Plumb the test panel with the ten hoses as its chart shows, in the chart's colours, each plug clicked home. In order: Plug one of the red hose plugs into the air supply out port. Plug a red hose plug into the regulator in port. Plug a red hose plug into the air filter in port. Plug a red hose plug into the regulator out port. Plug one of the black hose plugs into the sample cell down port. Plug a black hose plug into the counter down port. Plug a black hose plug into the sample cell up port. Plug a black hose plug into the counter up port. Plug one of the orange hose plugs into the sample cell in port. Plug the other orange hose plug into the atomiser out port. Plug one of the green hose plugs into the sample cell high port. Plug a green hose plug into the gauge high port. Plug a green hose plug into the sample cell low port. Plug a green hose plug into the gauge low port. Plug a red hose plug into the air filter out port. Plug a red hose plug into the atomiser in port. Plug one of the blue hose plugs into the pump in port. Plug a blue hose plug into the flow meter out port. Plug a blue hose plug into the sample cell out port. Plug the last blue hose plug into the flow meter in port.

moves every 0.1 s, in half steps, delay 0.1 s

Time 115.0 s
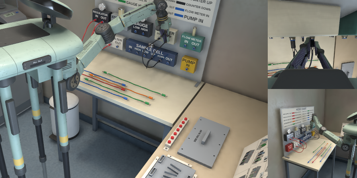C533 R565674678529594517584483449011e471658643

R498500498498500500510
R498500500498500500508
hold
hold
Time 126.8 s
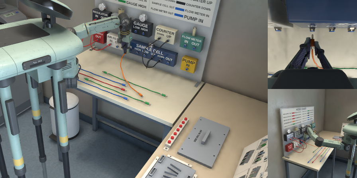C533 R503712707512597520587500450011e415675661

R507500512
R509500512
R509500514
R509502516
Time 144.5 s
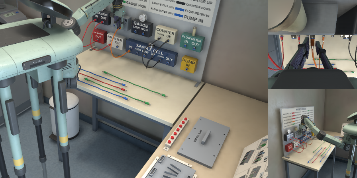C533 R490673720514596524587500450019e419657655

R504486454500506500500
R511496435500512502500
R520508419502516502500e466500496
R527520406502518502500e466504496
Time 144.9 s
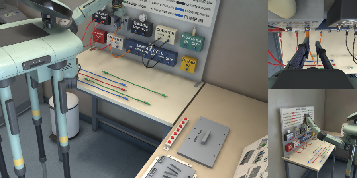C533 R490670711515596524584500446019e415656654

R533532402500522502500e476512501
R537538406500526500500e484518505
R539546410500530500500e490522508
R541550410500534502500e501526512
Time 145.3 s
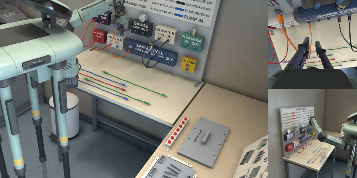C533 R497676690518596524575503433019e409658654

R544552414500536502500e507528514
R544556412498536500500e513532515
R544556412498536500500e517530515
R542554414500536500500e523526513
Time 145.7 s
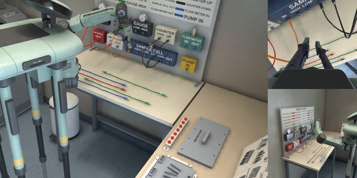C533 R506687671522596519555504417019e409664657

R542554416500534500500e529524513
R544554416500534500500
R544554416500534500500
R542554416502536500500
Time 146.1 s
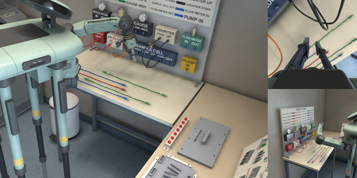C533 R516699652526596514531505405019e416669660

R544550420502536500500e548518508
R550548423502536500500e556514505
R559544435502536500500e564520505
R567538447502536500500e574520500
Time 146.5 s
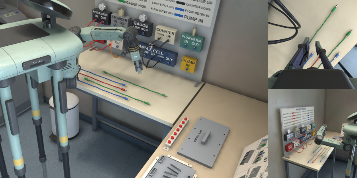C533 R526711634529595508505507400019e427674662

R576532456502538498500e576518496
R578526462504538498500
R578524466504536498500
R578524468504536498500
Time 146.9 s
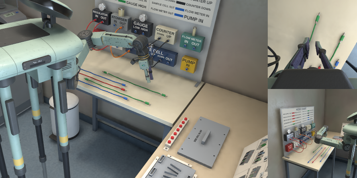C533 R542718624530595502477509403019e443678661

R571522470504534496500
R561520475504530496500e553510483
R543512484504520498500
R526506491502512498500
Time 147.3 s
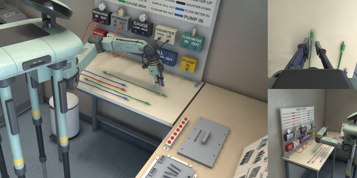C533 R558723618531595497453512413019e458682657

R512504495
hold
hold
hold
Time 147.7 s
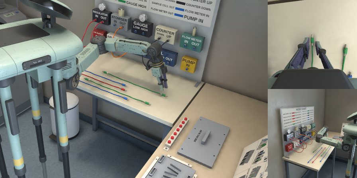C533 R561724616532595496448513415019e461682656

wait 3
R502508502
R504518502
R508528502
R508534504502500498500
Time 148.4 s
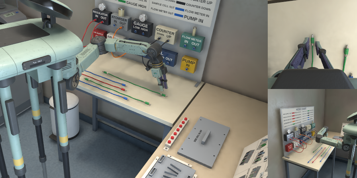C533 R562727616532595496449513415019e462684656

R506534504
R502526502
R500520500
R500518500
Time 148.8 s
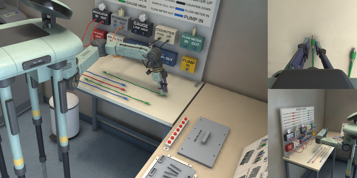C533 R563733617532595496449514415019e462687657

R500516500
R500510500e500500500
Re498492500
R500502500
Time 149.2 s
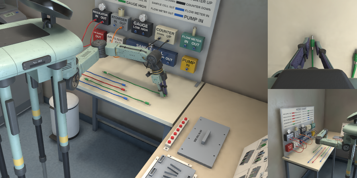C533 R563736617532595496449514415019e461688657

hold
R500502500500500500480
hold
hold
